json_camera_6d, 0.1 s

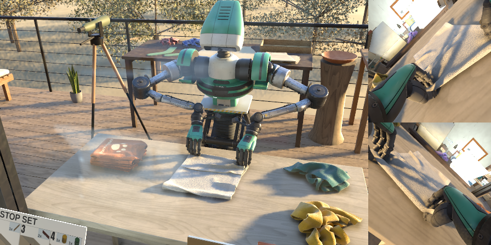R 71 150 1743, 1 96 30, -18 29 -94, 14, tips 15 31 124, 21 60 125, 4 60 126, -13 57 122, -27 61 109. L 268 188 1649, -4 94 34, 53 -26 81, 15, tips 15 -29 126, 21 -58 127, 4 -59 126, -13 -54 122, -27 -59 109. Base. Camera 1733, -4 -89 -45
{"right": {"position": [0.071, 0.150, 1.743], "rotation": [0.984, 0.045, -0.173, -0.179, 0.293, -0.939], "gripper": 0.014, "thumb": [0.015, 0.031, 0.124], "index": [0.021, 0.060, 0.125], "middle": [0.004, 0.060, 0.126], "ring": [-0.013, 0.057, 0.122], "little": [-0.027, 0.061, 0.109]}, "left": {"position": [0.268, 0.188, 1.649], "rotation": [-0.850, -0.211, 0.483, 0.526, -0.265, 0.808], "gripper": 0.015, "thumb": [0.015, -0.029, 0.126], "index": [0.021, -0.058, 0.127], "middle": [0.004, -0.059, 0.126], "ring": [-0.013, -0.054, 0.122], "little": [-0.027, -0.059, 0.109]}, "base": [0.000, 0.000, 0.000]}

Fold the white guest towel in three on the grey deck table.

{"right": {"position": [0.070, 0.153, 1.742], "rotation": [0.983, 0.046, -0.175, -0.181, 0.296, -0.938], "gripper": 0.000, "thumb": [0.015, 0.035, 0.124], "index": [0.021, 0.055, 0.125], "middle": [0.004, 0.053, 0.125], "ring": [-0.013, 0.051, 0.122], "little": [-0.027, 0.057, 0.109]}, "left": {"position": [0.268, 0.191, 1.649], "rotation": [-0.850, -0.211, 0.482, 0.525, -0.270, 0.807], "gripper": 0.000, "thumb": [0.015, -0.031, 0.124], "index": [0.021, -0.055, 0.126], "middle": [0.004, -0.053, 0.125], "ring": [-0.013, -0.048, 0.122], "little": [-0.027, -0.054, 0.109]}, "base": [0.000, 0.000, 0.000]}
